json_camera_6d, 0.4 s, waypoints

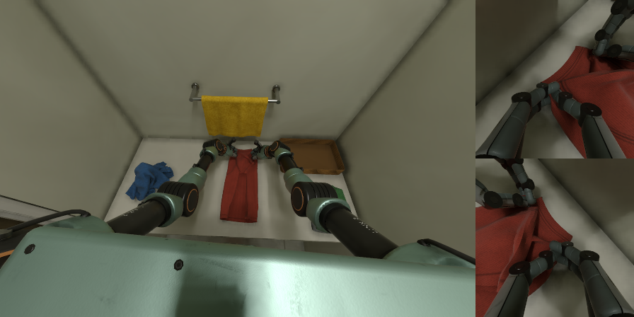R 92 -27 934, -42 5 90, 58 -75 31, 0, tips 0 1 144, 12 0 145, -12 9 146. L -19 -41 942, 41 4 91, 61 74 -30, 0, tips 0 3 145, 12 -1 147, -12 -11 147. Base. Head 5 57. Camera 790, 0 -54 -84
{"right": {"position": [0.092, -0.027, 0.934], "rotation": [-0.697, -0.654, -0.293, 0.578, -0.755, 0.311], "gripper": 0.000, "thumb": [0.000, 0.001, 0.144], "index": [0.012, 0.000, 0.145], "middle": [-0.012, 0.009, 0.146]}, "left": {"position": [-0.019, -0.041, 0.942], "rotation": [0.684, -0.676, -0.274, 0.605, 0.736, -0.303], "gripper": 0.000, "thumb": [0.000, 0.003, 0.145], "index": [0.012, -0.001, 0.147], "middle": [-0.012, -0.011, 0.147]}, "base": [0.000, 0.000, 0.000], "head": [0.087, 0.995]}

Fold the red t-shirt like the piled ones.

{"right": {"position": [0.092, -0.014, 0.920], "rotation": [-0.671, -0.667, -0.322, 0.560, -0.742, 0.369], "gripper": 0.000, "thumb": [0.000, 0.026, 0.126], "index": [0.012, -0.020, 0.133], "middle": [-0.012, -0.014, 0.135]}, "left": {"position": [-0.019, -0.028, 0.928], "rotation": [0.665, -0.685, -0.297, 0.587, 0.726, -0.359], "gripper": 0.000, "thumb": [0.000, -0.026, 0.125], "index": [0.012, 0.023, 0.132], "middle": [-0.012, 0.016, 0.134]}, "base": [0.000, 0.000, 0.000], "head": [0.088, 0.995]}
